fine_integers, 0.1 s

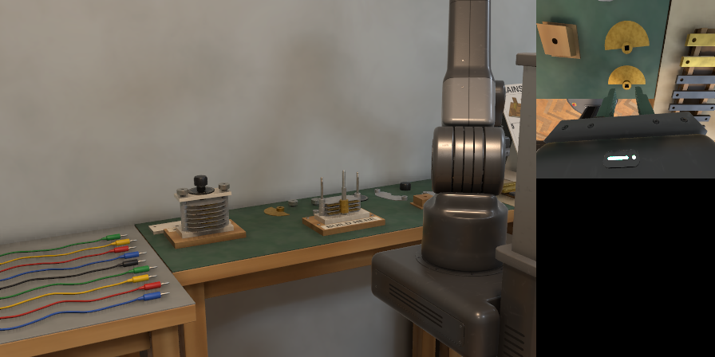R 419 -362 56, 0 0 -100, 9 -100 0, 34. Base. Camera -826 749 494, 89 -38 -25, -40 -92 -3
41914,-36181,5606,-31339,-1405,33,3389,0,0,0

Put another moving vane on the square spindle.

41797,-36362,3613,-31356,-447,46,3389,1,0,0
